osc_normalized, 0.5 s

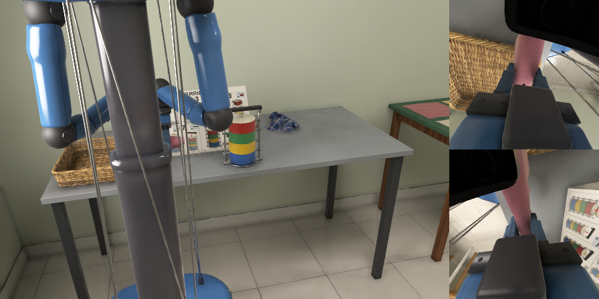R 277 -83 142, 0 0 -100, 100 -1 0, 28. L 276 45 142, 1 0 -100, -100 1 -1, 42. Base. Camera -1104 -64 715, 89 -17 -42, -20 -98 -4

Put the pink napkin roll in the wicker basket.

[0.024, 0.085, 0.004, 0.000, 0.000, 0.000, 0.44, 0.024, 0.084, -0.002, 0.000, 0.000, 0.000, 0.16, 0.000, 0.000, 0.000]
